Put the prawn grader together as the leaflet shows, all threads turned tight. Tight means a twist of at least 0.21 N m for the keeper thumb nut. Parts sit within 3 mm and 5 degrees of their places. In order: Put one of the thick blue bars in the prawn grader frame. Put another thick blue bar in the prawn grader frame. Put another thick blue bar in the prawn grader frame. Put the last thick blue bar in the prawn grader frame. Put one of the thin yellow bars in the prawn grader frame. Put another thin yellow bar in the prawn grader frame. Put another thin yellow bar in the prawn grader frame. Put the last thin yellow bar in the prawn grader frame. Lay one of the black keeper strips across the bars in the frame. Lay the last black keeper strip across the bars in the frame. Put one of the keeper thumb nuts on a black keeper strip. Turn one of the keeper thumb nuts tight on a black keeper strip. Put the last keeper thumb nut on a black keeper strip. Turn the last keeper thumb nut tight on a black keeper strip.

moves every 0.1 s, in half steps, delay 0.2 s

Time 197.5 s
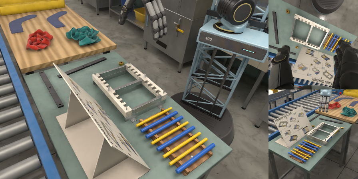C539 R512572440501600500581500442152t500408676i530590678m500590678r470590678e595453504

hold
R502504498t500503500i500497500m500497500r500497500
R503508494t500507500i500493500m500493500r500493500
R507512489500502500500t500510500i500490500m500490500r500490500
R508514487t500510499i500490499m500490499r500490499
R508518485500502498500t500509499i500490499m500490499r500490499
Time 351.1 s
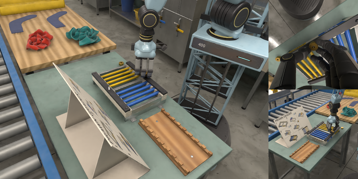C539 R521638459500600500492500400013t500481675i530516678m500518678r470501673e567463465

R511498505502608500500e524506450
R512498502502608500500e522506453
R512498500500608500500e522506453
R514498498500608500500
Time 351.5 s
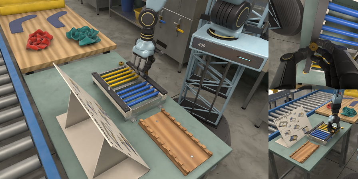C539 R522638462500600500423500436014t500481675i530516678m500518678r470501673e570464457

R513498494500610500500
R513498490500610500500t500521490i500485494
R511498489500606500500
R506498487500604500500
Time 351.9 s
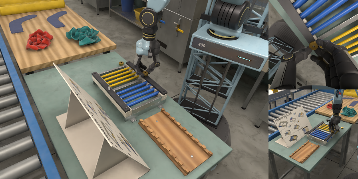C539 R524638463500600500400500510009t500483674i530517678m500516678r470501673e574465449

R504498485500598500500e532520437
R502496486500592500500e532522437
R498496484500584500500t500521489i500486495m500487495e527522448
R492496483500574502500e522518455
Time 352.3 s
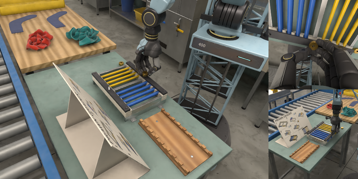C539 R527638462500600500433500575008t500484674i530518678m500515678r470501673e579468438

R488496485500562502500e517516463
R484496488500548502500t500518491i500482494m500492497r500498500e512514472
R483494490498528500500e508510485
Rt500515492i500483494m500494498r500499500e501504494
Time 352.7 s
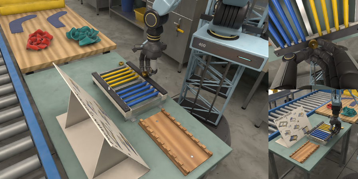C539 R529638460501600501481499598000t500489672i530519678m500508675r470501673e583472429

R481496496t500513493i500483494m500495498
Rt500511495i500484495m500495498r500502501
Rt500509496i500485496m500497499r500503502
R481494496t500500498i500493497m500504500r500511503
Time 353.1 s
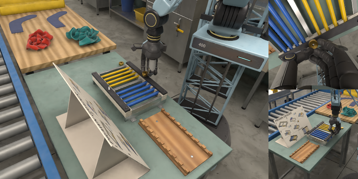C539 R529638459501600501492499600000t500490672i530520679m500508675r470500673e584473427

Rt500486502i500504499m500514502r500521504
R483494496t500479503i500510499m500518502r500520503
R486494498t500480503i500510499m500519502r500520502
R494494501t500484502i500507500m500515501
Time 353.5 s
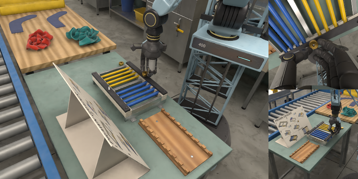C539 R529638459501600500492500600010t500483674i530522678m500516677r470514677e584473427

R500494500t500494500m500506500
R500490500t500499500m500501500
R498486500m500498500
R496480501
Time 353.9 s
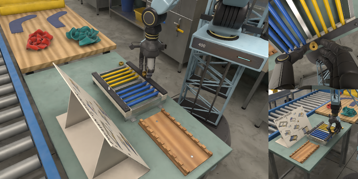C539 R527636459501600500493500600043t500466676i530530678m500532678r470529678e585473427

R493478505500496500500t500501500
R483482520500484500500
R471486538500470500500
R459492556500456500500
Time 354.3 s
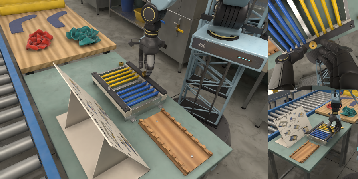C539 R526632460500600500490500600040t500467676i530530678m500531678r470530678e588471429

R454498565500446500500
R452500567502438500500
R452500567502434500500
R454500567500432500500e447498555
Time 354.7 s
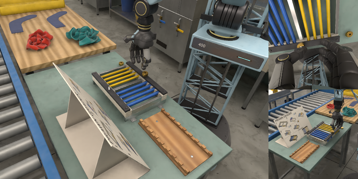C539 R517631472500600500457500590040t500467676i530530678m500530678r470530678e579469438

R452498567500430500500e449498557
R452498567500428502500e452498561
R454500567500428502500
R452500567500428500500
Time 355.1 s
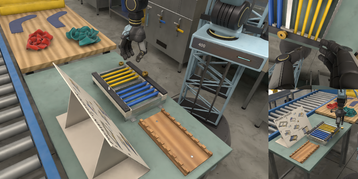C539 R507631486500600500418500557040t500468676i530530678m500530678r470530678e567468450

R452506565500432500500
R456518562500438500500
R461530558500442500500
R469546542500454502500
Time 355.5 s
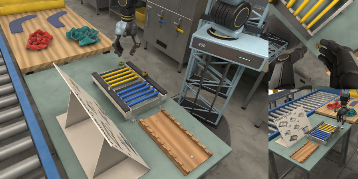C539 R497632500500600500400500508040t500468676i530530678m500530678r470530678e556469464

R481560525500468502500
R493560511500482500500
R498548502
R500526500
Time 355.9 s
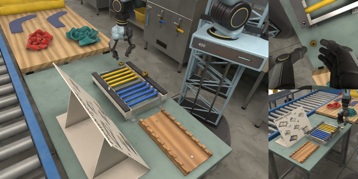C539 R491643508501600500403501477040t500468676i530530678m500530678r470530678e544475474

R502510500500500502500
hold
R500498500
hold
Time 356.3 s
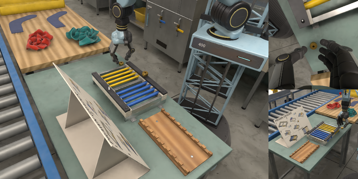C539 R491648508500600500403500476040t500468676i530530678m500530678r470530678e539479477

hold
R498518498e487514494
R497534496e475524495
R497538496e474524503
R500530500e481518509
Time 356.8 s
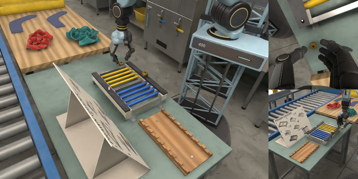C539 R491649508500600500403500476040t500468676i530530678m500530678r470530678e538480476

R500516500e489510508
R500506500e496502503
Re500498500
hold
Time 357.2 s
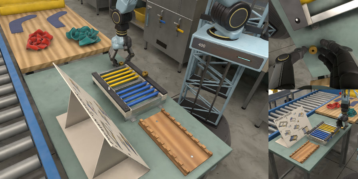C539 R491656508500600500403500476040t500468676i530530678m500530678r470530678e534484477

Rt500502500i500498500m500498500r500499500
Rt500505500i500495500m500495500r500495500
Rt500505500m500495500r500492500
Rt500505500i500495500m500495500r500496500
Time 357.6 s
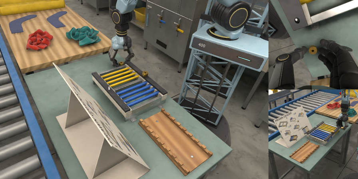C539 R491656508500600500403500476038t500468676i530529678m500529678r470530678e534484477

Rt500505500i500495500m500495500r500495500
Rt500505500i500495500m500495500r500496500
Rt500505498i500498499m500498499r500498499
Rt500514495i500494498m500493497r500494498
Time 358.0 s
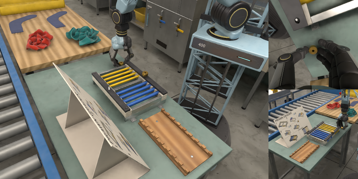C539 R491656508500600500403500476027t500474676i530523678m500524678r470523678e534484477

Rt500522490i500490496m500488495r500490496
R500494500t500520492m500486495
R500486500i500493498m500481494r500493498
R500470500t500512496i500497500m500478494r500497500
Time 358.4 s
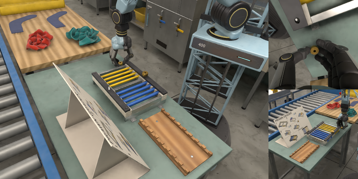C539 R491656508500600500403500476023t500481673i530515675m500528679r470515675e534484477

R500456498502498500500t500510497i500499501r500499501
R500436498502490500500t500508498i500501501m500482495r500501501
R500422498500474500500t500506499i500503501m500484496r500503501
R499416490500450500500t500503499i500504501m500486496r500504501
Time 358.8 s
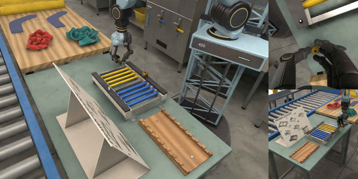C539 R490648508500600500403500474023t500482674i530511675m500528679r470511675e538480475

R499424474500430500500t500501500i500505502m500488497r500505502
R495450450500420498500t500501500i500505502m500490498r500505502
R492478437502420498500t500501500
R489496431502420498500t500501500i500503501m500492498r500503501
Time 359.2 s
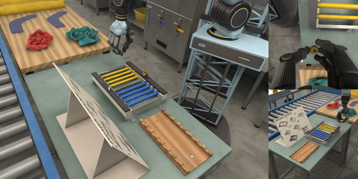C539 R490632504499600500422499438024t500478675i530515676m500526679r470515676e551469476

R491500431500420500500m500493498
R493500434498418500500t500501499i500502500m500494498
R494500436500418500500r500502500e500500500
R494500436500420500500e498502498
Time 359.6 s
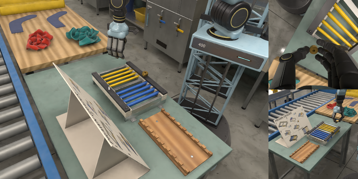C539 R488630489500600501471500404025t500476676i530519678m500525679r470518677e554467477

R494500436498420500500t500504499m500493498r500499500e496502503
R492500441498420500500t500508498i500498500m500492498r500498500e495504505
R492500439500420500500t500512496i500496499m500490497r500495499e493504505
R494500436500420500500i500496499
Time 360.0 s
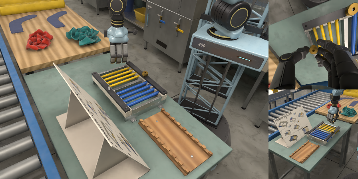C539 R487631476500600500532500405025t500475676i530520677m500524679r470519677e554467477

R494500436500420500500t500509497m500490497
R492500437500420500500t500505498i500499500m500490497r500501500
R491500435500420500500t500503499i500501500m500491497
R491500433498420500500t500502500i500502501m500492498r500502501
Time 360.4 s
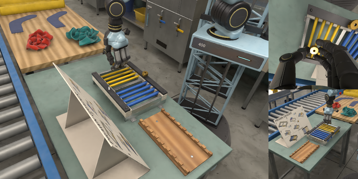C539 R485631462500600500580500440024t500478675i530516677m500525679r470515677e553468478

R492500428498420500500r500502501
R492500422500420500500m500491497e483516490
R491500418500424500500i500501500m500493498
R492500422500438500500t500503499i500502500r500501500e474520499
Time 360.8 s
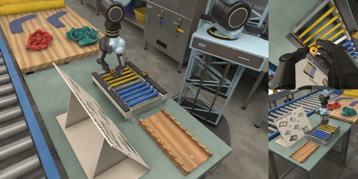C539 R483631447500600500600500497025t500476676i530517677m500524679r470517678e549471478

R493502434498456500500m500494499e468522514
R493506448498476500500t500502499m500495499r500501500e470522516
R495508464e475520511
R498504482t500503499m500494498e485512508
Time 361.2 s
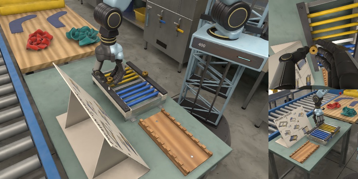C539 R481631432500600500593500538025t500476676i530519677m500524679r470518678e543475478

Rt500505499i500499500m500493498
Rt500506498r500499500
Rm500492498
R500500500m500493498
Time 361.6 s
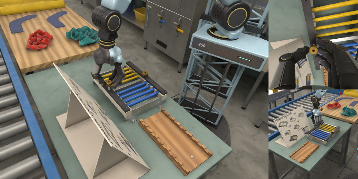C539 R481632428500600500592500539025t500476676i530519677m500524679r470519678e540478479

R500502502t500504499
R501504504m500493498
R501506504502498500500m500494498
R500506502t500503499r500501500
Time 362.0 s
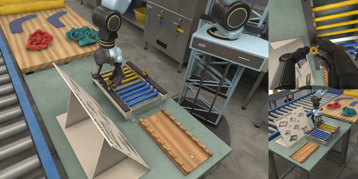C539 R481633428500600500592500539025t500476676i530518677m500524679r470518678e540478479

R500506498500500500500i500501500
R500506500
R500506500
R500506500t500504499m500493498
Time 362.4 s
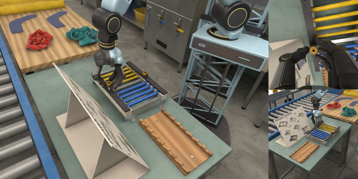C539 R481634429500600500592500539025t500476676i530519677m500524679r470518678e539478479

R500506500t500505499i500499500m500492498r500499500
R500506500
R500506500
R502508500m500493498
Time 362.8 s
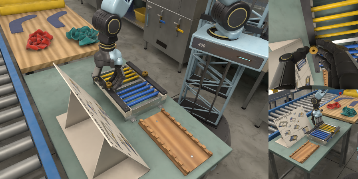C539 R481636429500600500592500539025t500476676i530519677m500524679r470518678e538479479

R502506500t500503499m500494498r500501500
R500504500i500501500
Rt500502499m500495499
Rr500501500
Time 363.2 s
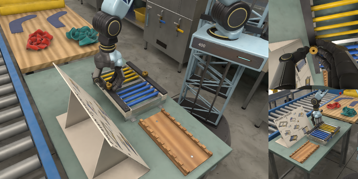C539 R481637429500600500592500539025t500476677i530518677m500524679r470518678e538480478

Rt500503499
Rt500505499m500493498r500499500
R500502500500506500500t500506498i500499500
R500502502500544500500m500492498
R500502502500582500500m500493498
R502502502500602500500
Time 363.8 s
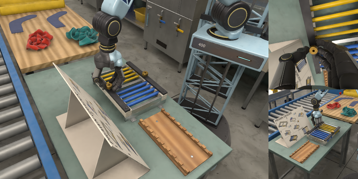C539 R481637429500600500594500534025t500476676i530519677m500524679r470518678e538480478

R502502502500606502500t500505499
R502500502500606502500m500494499
R502500502500604500500
R502502502500606500500
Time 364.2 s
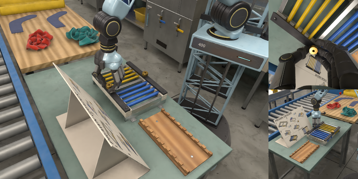C539 R481637429500600500592500462025t500476676i530518677m500524679r470518678e542478470

R504502501500608500500t500504498e525500446
R504502499500608500500t500503499i500501500m500494498r500501500
R504502499500606500500t500502499m500495498
R504500499500606500500t500503499
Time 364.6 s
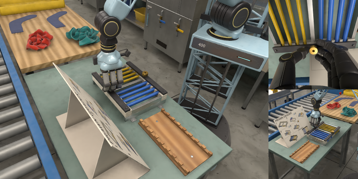C539 R481637429500600500537500407025t500476676i530518677m500524679r470518678e547477460

R504500499500604500500t500505499i500499500m500493498r500499500
R504502499500604500500t500508498i500498500m500492498
R504500499500604500500r500498499e525510444
R502500498500604500500t500506498
